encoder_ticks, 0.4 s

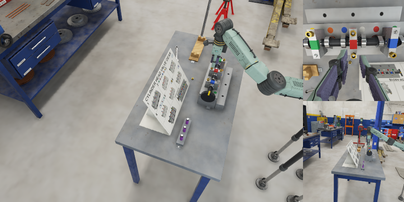R joints -50 108 75 67 -103 -111 145, 792 143 209, -1 -1 -100, -23 97 0, 25. Torso joints 602. Base. Camera 499 1117 1107, 38 -47 -80, -80 -60 -3
1479,3282,2901,2812,881,788,3693,25,602,0,0,2048

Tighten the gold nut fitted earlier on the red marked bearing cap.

1483,3281,2922,2808,882,808,3661,25,602,0,0,2048
